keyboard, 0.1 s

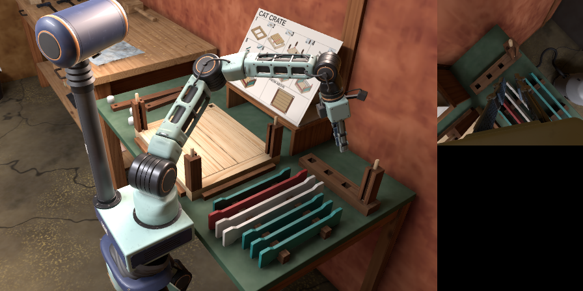R 395 730 1031, 32 95 3, 11 0 -99, 25. Base. Camera 1001, 0 58 81, 100 0 0

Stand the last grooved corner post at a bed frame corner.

> d26 f1 s3 e4 l2
